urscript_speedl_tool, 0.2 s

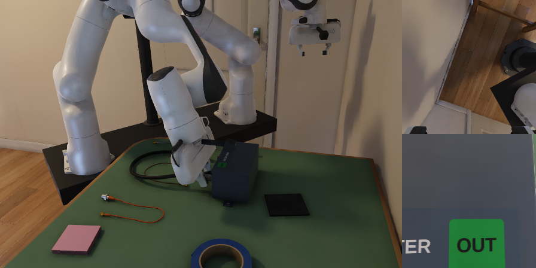R -8 453 702, 34 93 -16, -31 -5 -95, 27. L 444 289 1339, 1 99 -16, -100 0 -5, 80. Camera 495, -2 43 90, 100 4 0

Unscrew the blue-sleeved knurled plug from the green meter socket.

speedl(in_tool([0.003, 0.006, -0.002, 1.53, 0.03, 0.62]), a=5) # right
rq_move(168) # right
speedl(in_tool([0.001, 0.001, 0.000, 0.00, 0.00, 0.00]), a=5) # left
rq_move(0) # left
